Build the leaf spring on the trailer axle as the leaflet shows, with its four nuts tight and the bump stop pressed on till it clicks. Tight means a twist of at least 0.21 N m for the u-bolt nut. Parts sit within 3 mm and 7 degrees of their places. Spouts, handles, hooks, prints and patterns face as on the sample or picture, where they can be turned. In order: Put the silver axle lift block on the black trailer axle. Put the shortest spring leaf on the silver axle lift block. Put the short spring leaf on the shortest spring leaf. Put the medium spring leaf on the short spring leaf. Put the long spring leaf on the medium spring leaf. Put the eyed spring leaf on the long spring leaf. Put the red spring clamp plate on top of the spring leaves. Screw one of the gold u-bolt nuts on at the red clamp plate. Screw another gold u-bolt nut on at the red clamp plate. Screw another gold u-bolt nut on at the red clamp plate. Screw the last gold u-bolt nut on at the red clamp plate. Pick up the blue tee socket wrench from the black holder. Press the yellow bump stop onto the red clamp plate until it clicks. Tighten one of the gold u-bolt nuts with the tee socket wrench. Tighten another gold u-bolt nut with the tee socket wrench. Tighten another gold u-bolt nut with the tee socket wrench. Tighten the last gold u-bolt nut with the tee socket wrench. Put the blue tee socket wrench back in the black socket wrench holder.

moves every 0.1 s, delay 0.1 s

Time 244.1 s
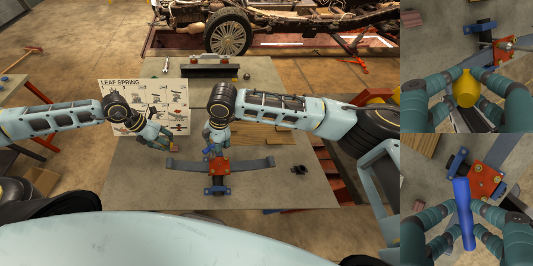C557 R516623316500600500556500417012t518483631i519511630m481515631r481487630e587562287 L471628318547588496586453480007t518511630i519488629m481489630r481511629e384558279 E512557

Li503536474m503536474r503465475
R500498498500499500500 Li503536474m503536474r503465475
Li503536474m503536474r503465475
Li503536474m503536474r503465475
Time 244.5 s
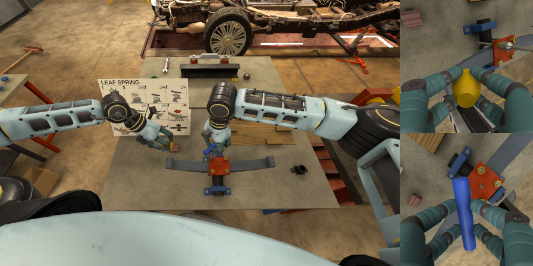C557 R516623316500600500562500421012t518483631i519511630m481515631r481487630e587562287 L471628318547588496586453480007t518511630i519488629m481489630r481511629e384558279 E512557

R501499499 Li503536474m503536474r503465475
Li503536474m503536474r503465475
Li503536474m503536474r503465475
R500500498500503500500 Li503536474m503536474r503465475
R500501498500506500500 Li503536474m503536474r503465475
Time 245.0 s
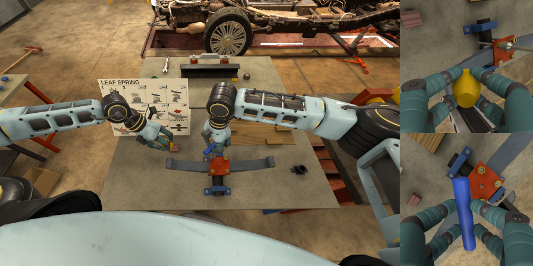C557 R516623316500600500562500421012t518483631i519511630m481515631r481487630e587562287 L471628318547588496586453480007t518511630i519488629m481489630r481511629e384558279 E512557

R500505498 Li503536474m503536474r503465475
R500507498501508501500 Li503536474m503536474r503465475
R500506498501526501500 Li503536474m503536474r503465475
R501502498500547500500e500504499 Li503536474m503536474r503465475
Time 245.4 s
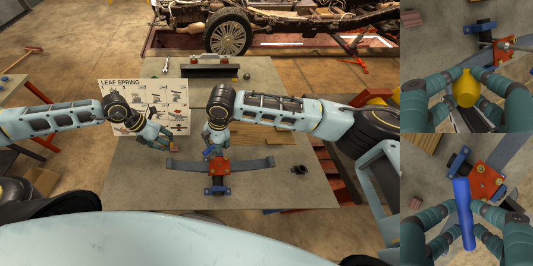C557 R516625316500600500555500416012t518483631i519511630m481515631r481487630e586563287 L471628318547588496586453480007t518511630i519488629m481489630r481511629e384558279 E512557

R501500498500562500500 Li503536474m503536474r503465475
R500499498500569500500 Li503536474m503536474r503465475
R500499498500571500500 Li503536474m503536474r503465475
R500499498500571500500 Li503536474m503536474r503465475
